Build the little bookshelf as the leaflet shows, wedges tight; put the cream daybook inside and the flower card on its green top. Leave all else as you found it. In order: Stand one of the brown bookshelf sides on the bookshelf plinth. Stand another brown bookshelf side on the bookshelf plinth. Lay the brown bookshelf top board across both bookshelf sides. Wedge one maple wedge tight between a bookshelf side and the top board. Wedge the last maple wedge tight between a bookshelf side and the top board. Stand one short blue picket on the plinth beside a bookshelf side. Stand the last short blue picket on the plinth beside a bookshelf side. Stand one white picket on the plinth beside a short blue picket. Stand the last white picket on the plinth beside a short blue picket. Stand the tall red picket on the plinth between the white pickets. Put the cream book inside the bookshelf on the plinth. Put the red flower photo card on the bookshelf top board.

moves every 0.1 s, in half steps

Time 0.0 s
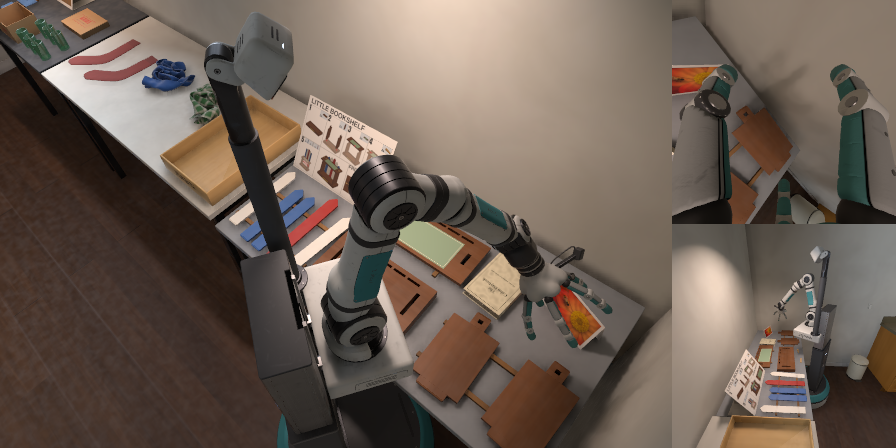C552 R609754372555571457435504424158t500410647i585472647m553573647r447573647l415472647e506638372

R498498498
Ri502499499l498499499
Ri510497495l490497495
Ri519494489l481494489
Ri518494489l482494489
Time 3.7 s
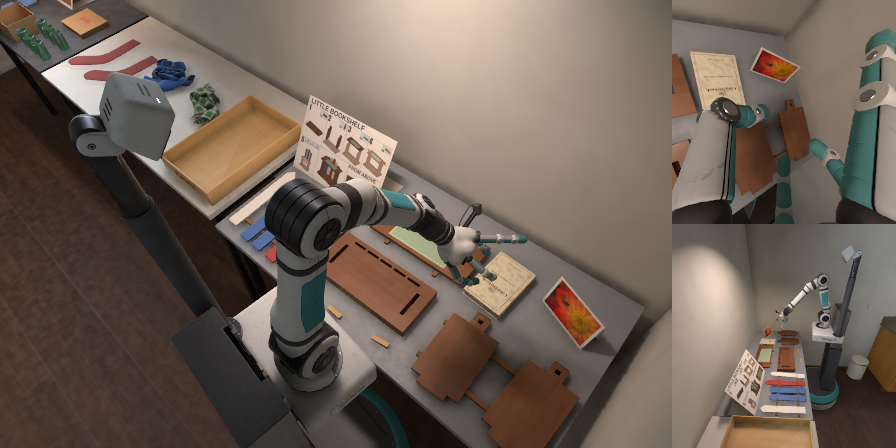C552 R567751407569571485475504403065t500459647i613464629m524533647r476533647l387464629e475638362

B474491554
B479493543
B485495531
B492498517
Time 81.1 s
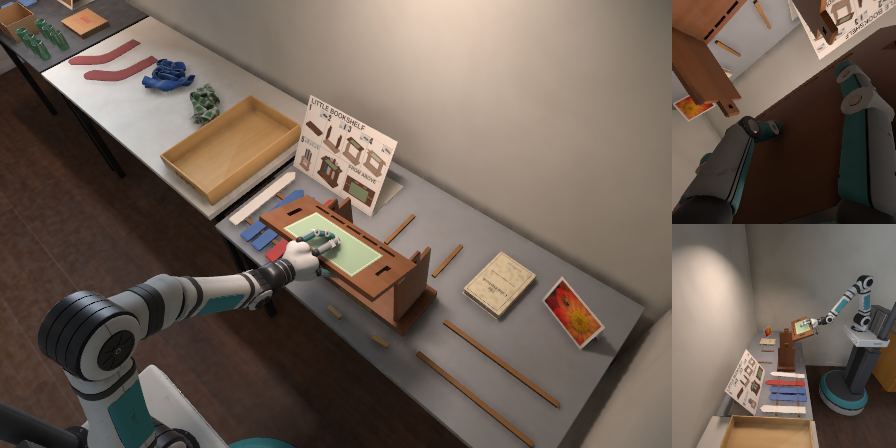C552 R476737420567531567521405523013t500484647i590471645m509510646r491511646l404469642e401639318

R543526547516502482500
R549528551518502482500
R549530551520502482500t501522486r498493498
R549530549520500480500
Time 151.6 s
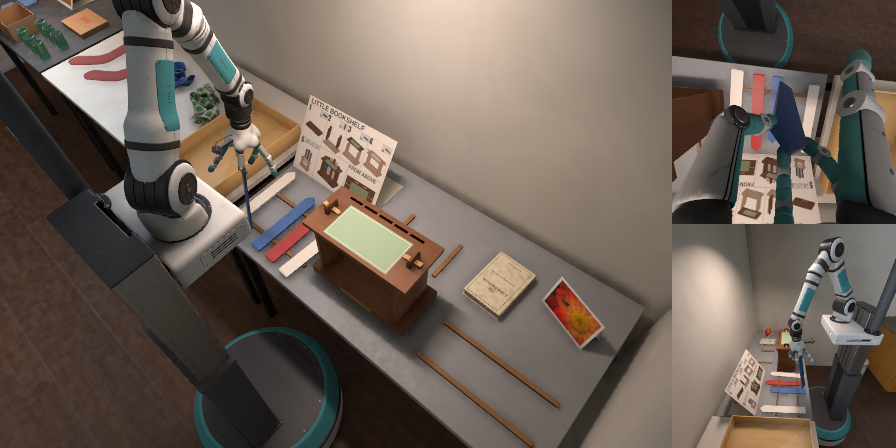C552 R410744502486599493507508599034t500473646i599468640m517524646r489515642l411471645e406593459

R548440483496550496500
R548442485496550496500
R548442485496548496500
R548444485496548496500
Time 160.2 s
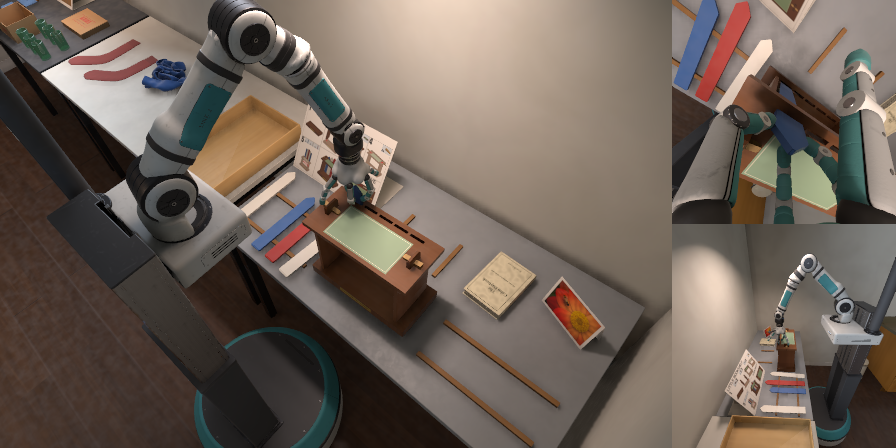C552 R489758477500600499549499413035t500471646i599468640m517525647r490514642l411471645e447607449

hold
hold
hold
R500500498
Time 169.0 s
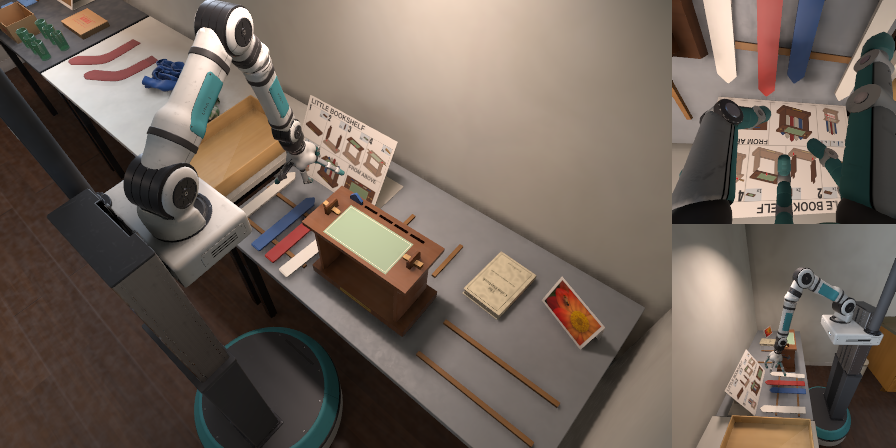C552 R452782528513596526498474597060t500462647i611464631m523531647r478531647l387463629e429625482

R492526506492486502500
R494528506492488502500
R494528508492486500500
R492528508492486502500
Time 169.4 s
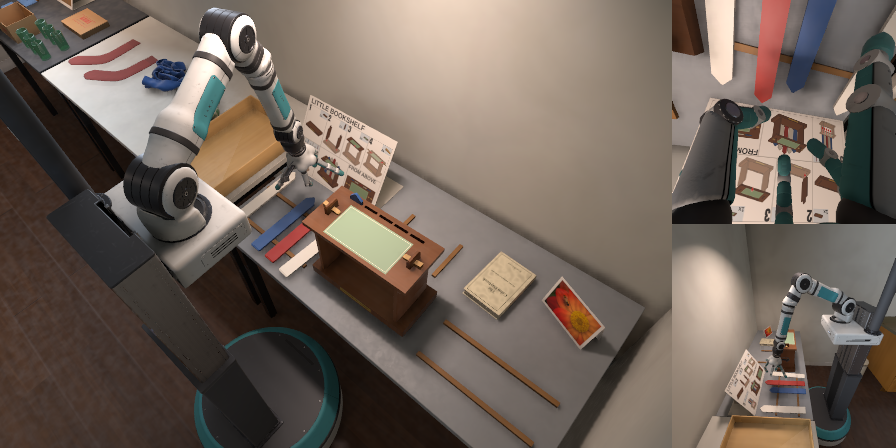C552 R450789530510597521488481597060t500462647i611464631m523531647r478531647l387463629e429631486

R488548512486478504500
R484580520480466506500
R482592524478462506500
R484584520480466506500
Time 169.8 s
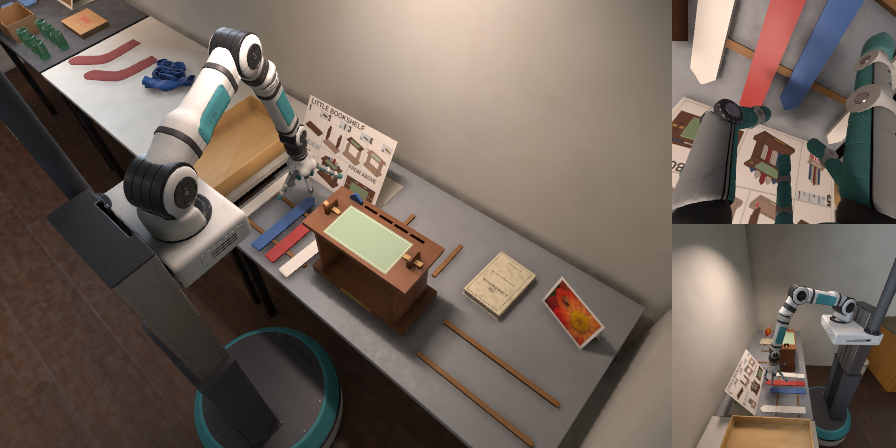C552 R447805534504600508467494594060t500462647i611464631m523531647r478531647l387463629e429648492

R488566512486474506500
R490550506492484504500
R494532504496490502500
R498518500
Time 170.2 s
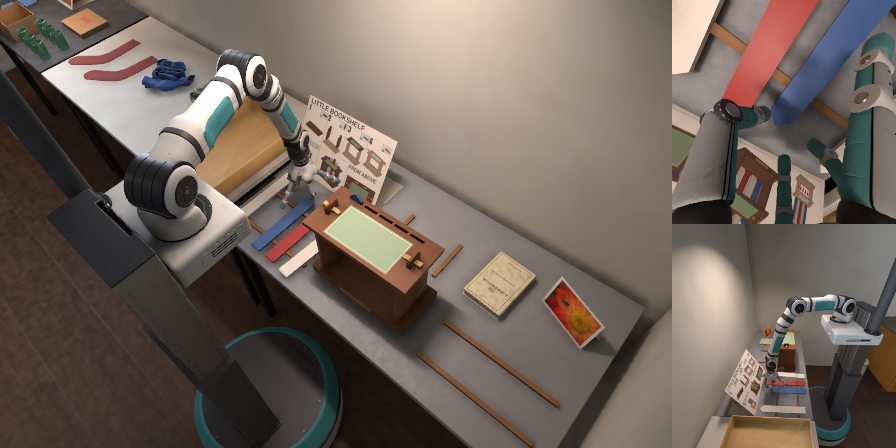C552 R445817536500600500453500588060t500462647i611464631m523531647r478531647l387463629e428662495

R502506498500500500500
hold
R500498498
hold
hold
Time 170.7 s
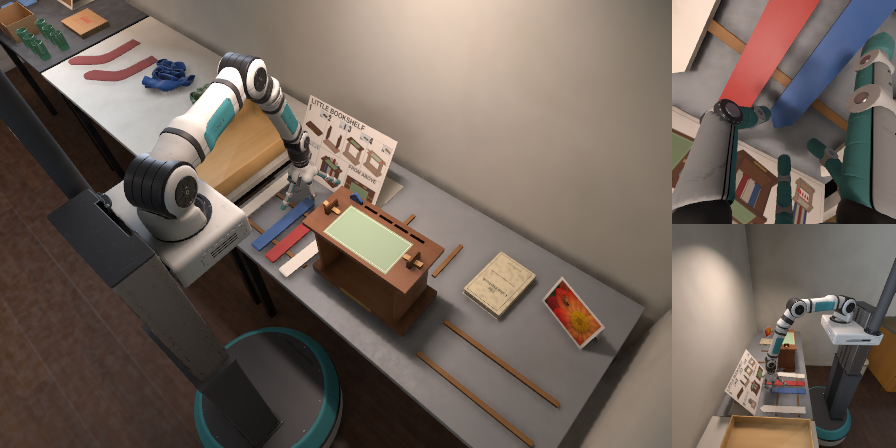C552 R445818536500600500453500588060t500462647i611464631m523531647r478531647l387463629e428663495

R500502498
R500508498
R502518496
R502530496
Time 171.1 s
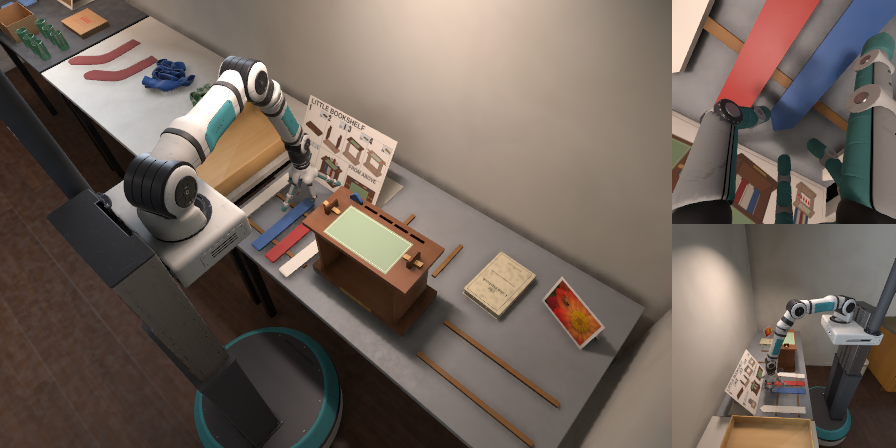C552 R445821536500600500453500588060t500462647i611464631m523531647r478531647l387463629e428665495

R500540496
R500544498
R500540498
R500530496
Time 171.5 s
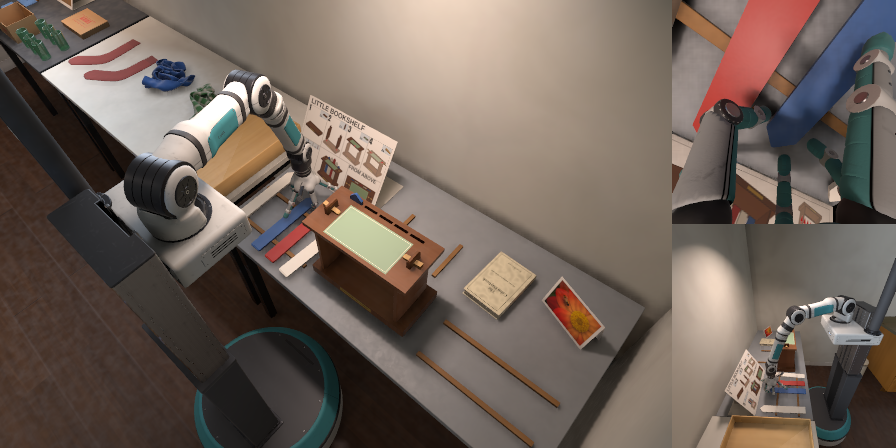C552 R445831536500600499453500588060t500462647i611464631m523531647r478531647l387463629e428675495

R500518496
R500510496
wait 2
Rt500501500i502499498r500499500
Rt500504500m497496500r502497500
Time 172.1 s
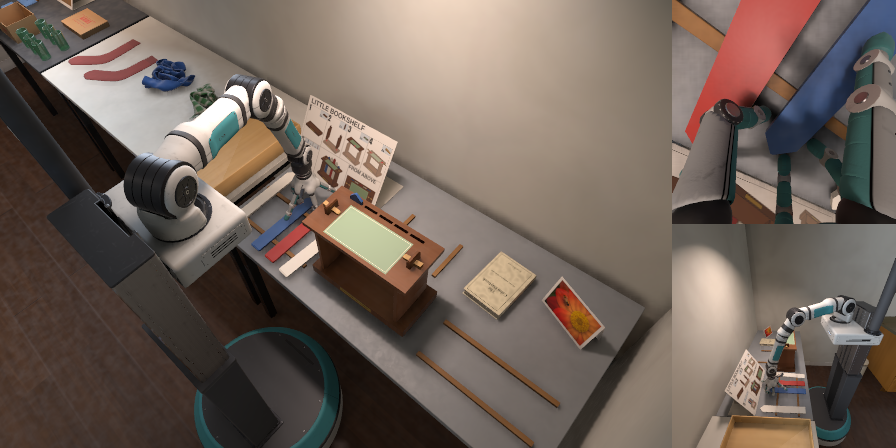C552 R445833536500600500453500588060t500462647i611464631m523531647r478531647l387463629e428678495

Rt500508500m495494500r504494500
Rt500510500m494491500r506492500
Rt500508500m494491500r506491500
Rt500503499i501500499m498497499r502497499l501500501
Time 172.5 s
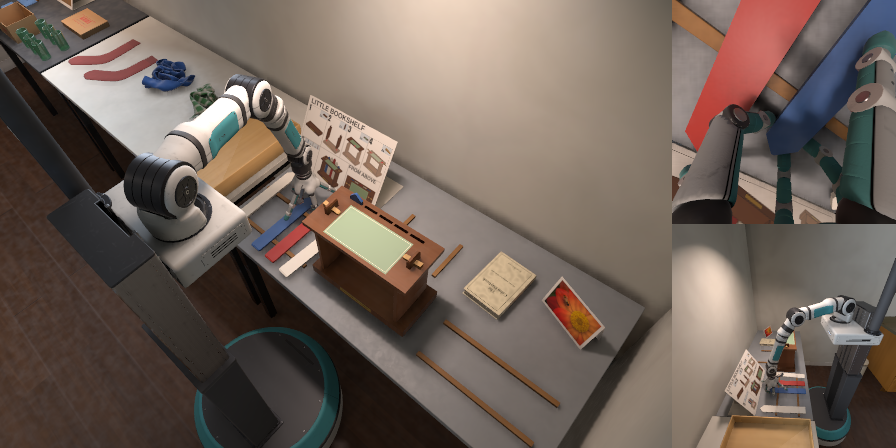C552 R445833536500600500453500588044t500470647i611464630m518525648r483523647l387463629e428678495

Rt500507496i498501501m496494496r502497497l503501503
Rt500512494i495502504m494491494r504495496l506502506
Ri493502505l507503506
Rt500512495i494502504m494489495r504494497l507502506
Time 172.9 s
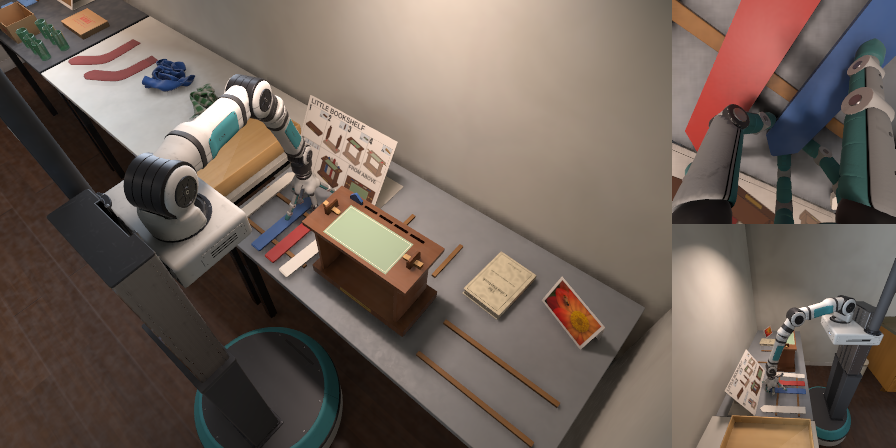C552 R445833536500600499453500588042t500471646i606466635m517525646r484522645l392465634e428678495

Ri495502504r504494498l506502505
R500496498i495501504l506502505
R500492498
R498478496
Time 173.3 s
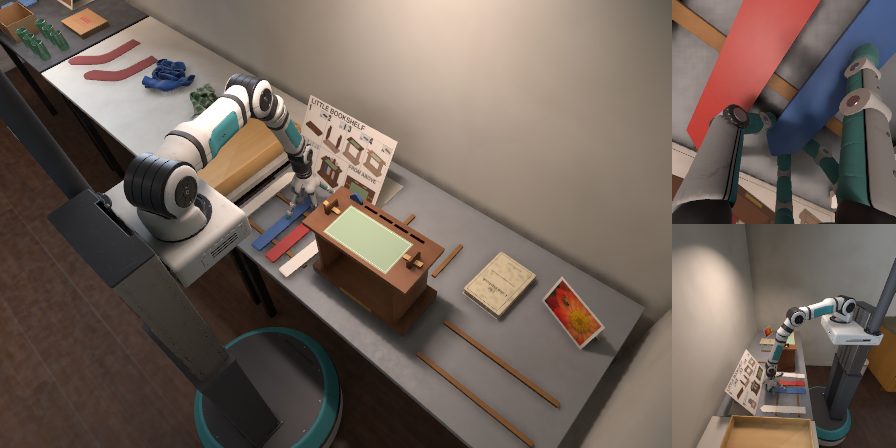C552 R445832536499600499453500588041t500471646i604466637m518525646r485522645l399467639e428678495

R496462494
R494444490
R490426486
R484412482
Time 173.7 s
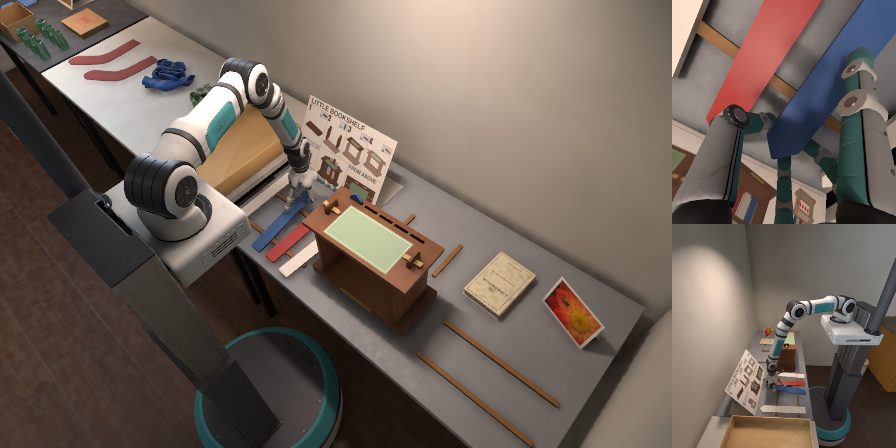C552 R443820534500600500453500588040t500471646i601467639m517525646r485521645l400468640e428664495

R478406476i499501501m494488495r502496498
R471404469498500502500
R465408463496500504500m495486495r500501500
R461412457494500504500t500510496m496487495r501498499
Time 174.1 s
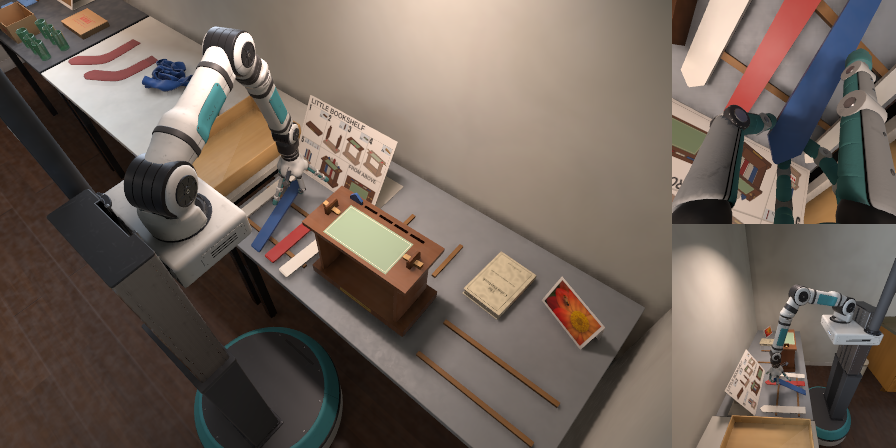C552 R437800528499600499453500589037t500472646i600468640m517526647r487517644l400468640e424643493

R457418451494500506500
R451424447494500508500
R447430443492500508500
R443438439492500506500
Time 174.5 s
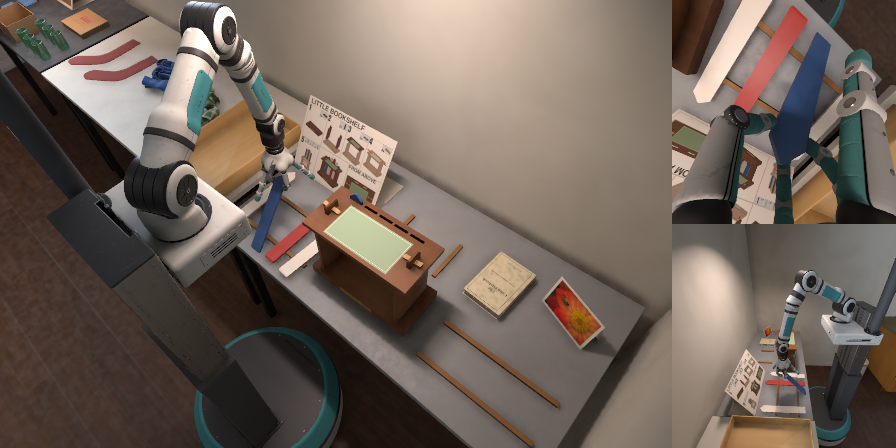C552 R426783517495600495454502589036t500472646i600468640m518526647r488516643l400468640e419625487

R441446435492500506500
R441454437494500508500
R443462439494500508500
R451474447494500506500
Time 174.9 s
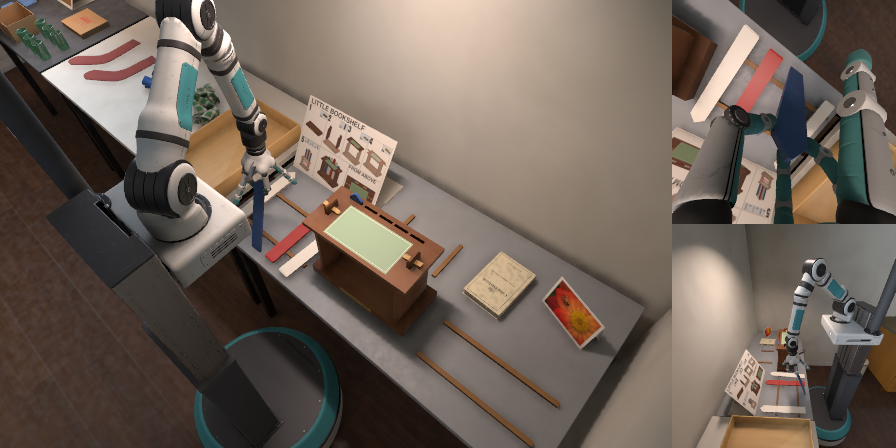C552 R413773504491599491453504588036t500473646i600468640m518526647r488516643l400468640e412613481

R461482457494500506500
R473488469t500510496m493486495r501499500
R484492480
R492496490498500502500
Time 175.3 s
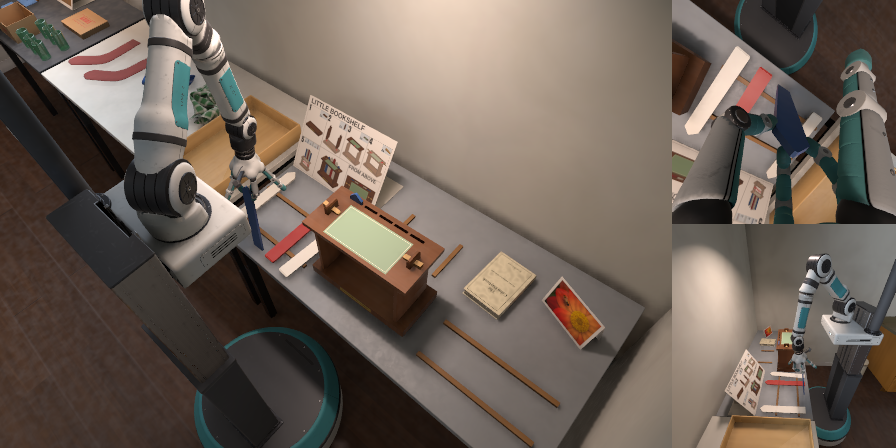C552 R407770497488599488453505588035t500474646i600468640m517525647r488515643l400468640e409610479

hold
R500498496
hold
hold
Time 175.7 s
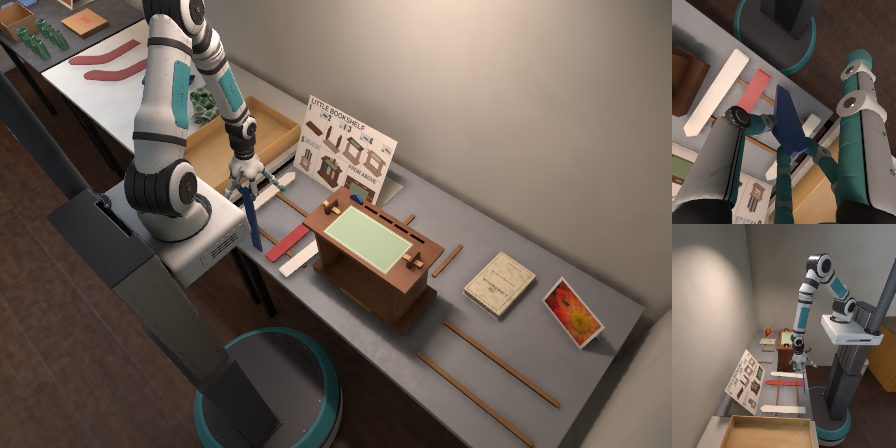C552 R406770496488598487453506588033t500474646i600468640m517524647r489515643l400468640e409610479

Rt500510496m494486494r501499500
R500496498
R500492498
R502488498
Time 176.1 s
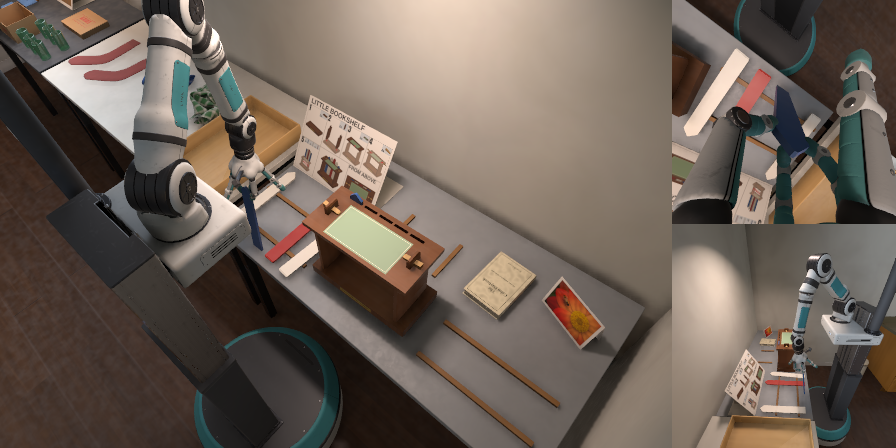C552 R406770497488598487453506588031t500475645i600468640m517524647r489514643l400468640e409610478

R506478496500502500500
R510466496500506500500
R518454500500512500500m493486494
R530442501500518498500
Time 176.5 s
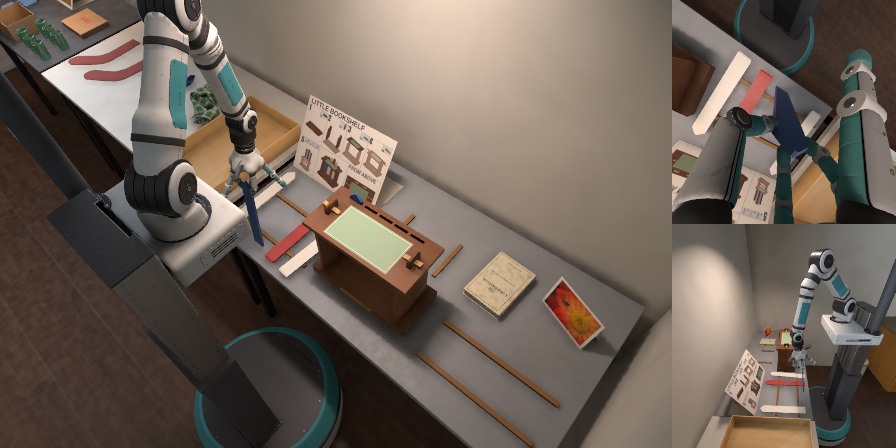C552 R409763497487598488458506590031t500475645i600468640m516524647r490514643l400468640e409604473

R540430501500526498500
R550422499500532498500
R558418497498536498500
R562416493498540498500
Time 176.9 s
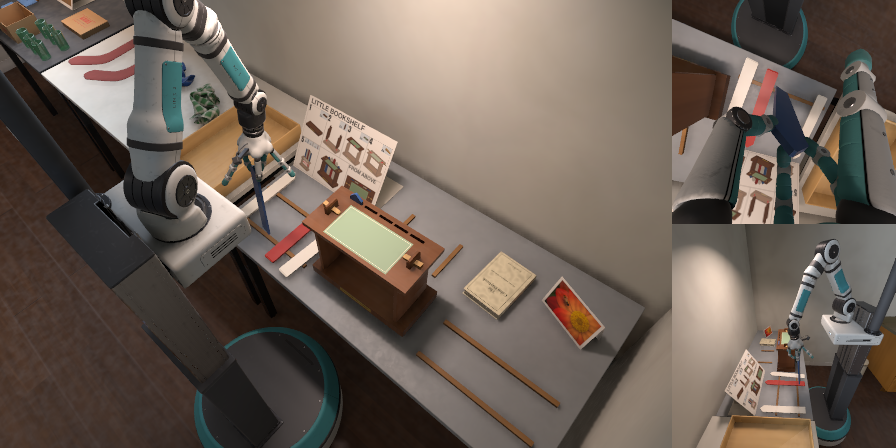C552 R419747497486599491480506598031t500475646i600468640m516524647r490514643l400468640e411594459

R564416489498542496500
R562414483498544496500
R562414477498544496500
R563416469498544498500
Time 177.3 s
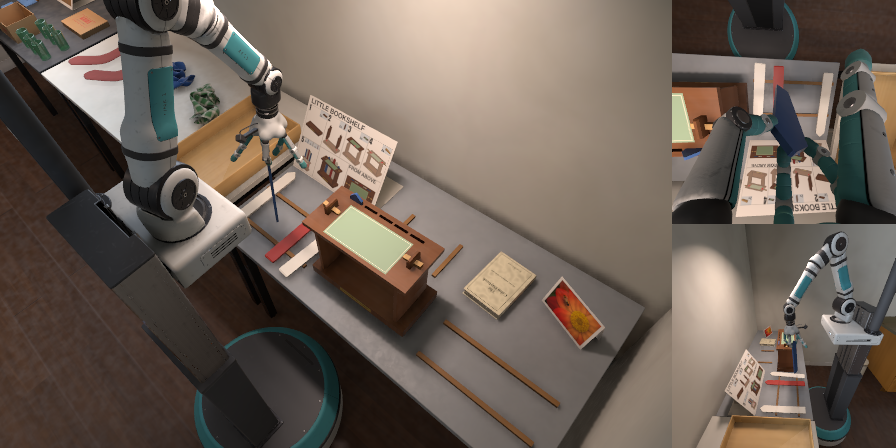C552 R433728494486599495513507599032t500474646i600468640m516525647r490514643l400468640e411586442

R561418463496544498500
R561418461496544496500
R561420457498546496500
R561422453498546498500
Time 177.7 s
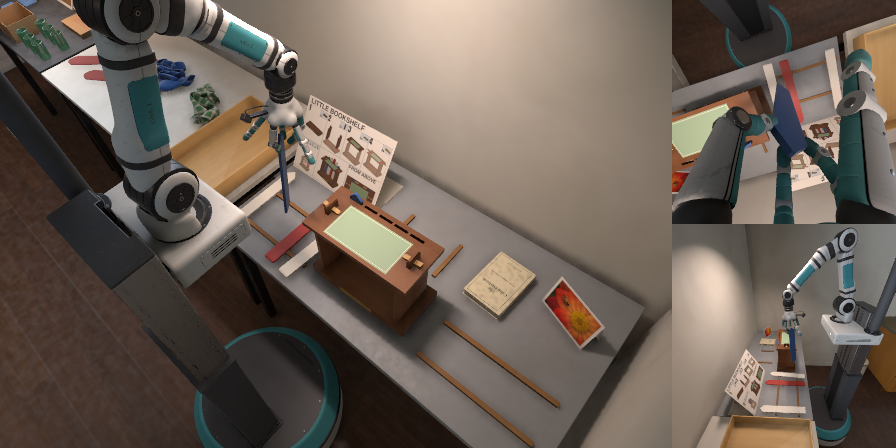C552 R447710486487599498547508588032t500474646i600468640m516525647r490514643l400468640e406581428

R563426451496546498500
R563430451496548496500
R565436453496548496500t500510496m494484492
R567440453496548498500
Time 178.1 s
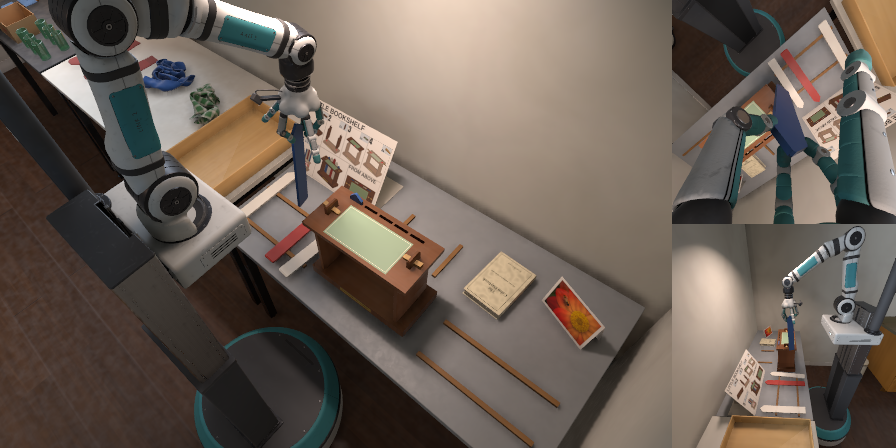C552 R461695476489599501575508565032t500474646i600468640m516525647r490514643l400468640e401580419

R569446455498548498500
R569454459498550496500
R569464459496550496500
R567474459496548498500
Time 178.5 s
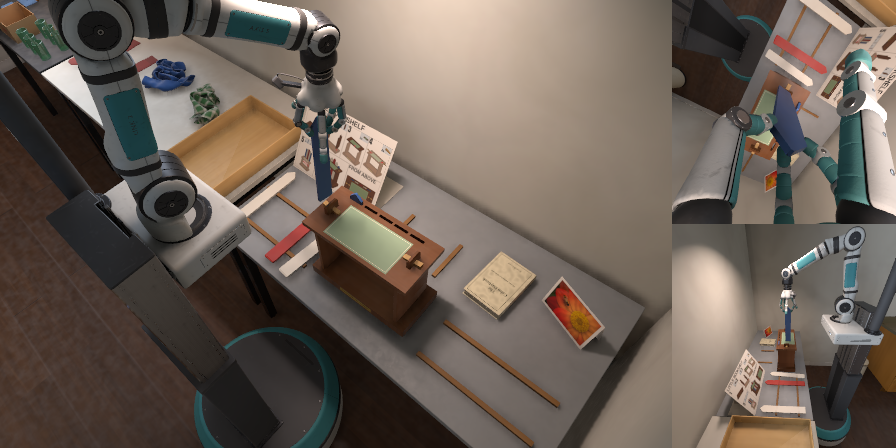C552 R476684467491600503594507532032t500473647i600468640m516524646r490514643l400468640e402580418

R567482461496548498500
R567488461496550496500
R567496459498550496500
R565502459498550496500
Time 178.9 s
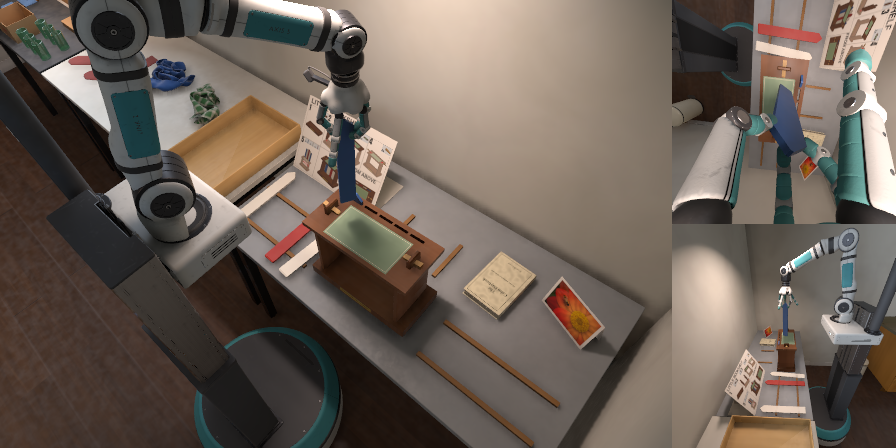C552 R491682459494600504600506495032t500473647i600468640m516524646r490514643l400468640e408581419

R563508459498550496500m495485494
R563514459498548496500
R563518459498548496500
R561520459498550496500
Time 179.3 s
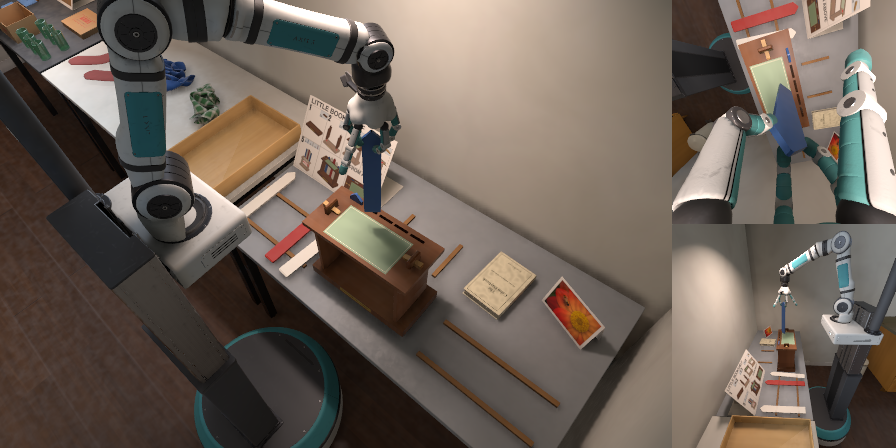C552 R505685450498600504591504458032t500473647i600468640m516524647r490514643l400468640e417583420

R561522461498550496500
R561522463498548496500
R557524465498544496500
R551526467498540496500
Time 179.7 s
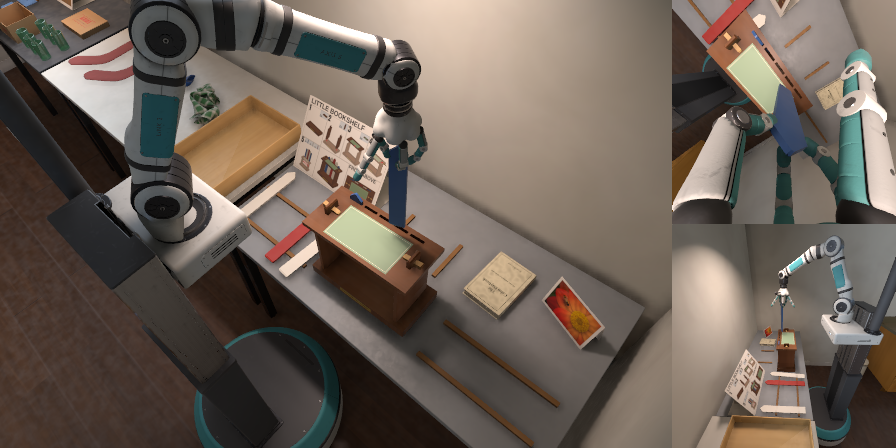C552 R519690442501600503569501428032t500473647i600468640m516524647r490514643l400468640e427586420

R541524473498534498500
R532522479498528498500
R520518486498520498500
R512514492500512498500
